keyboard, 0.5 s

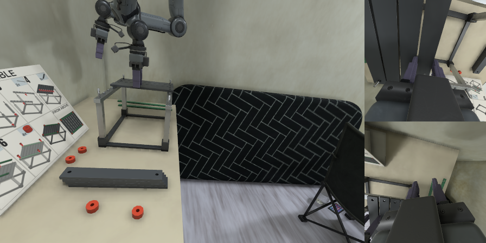R -422 79 907, -22 98 0, -43 -10 90, 36. L -180 163 730, 0 100 0, 5 0 -100, 39. Base. Camera 381, 5 40 91, 99 -12 0

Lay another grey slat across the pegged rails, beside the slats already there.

L> r5 s1 z15
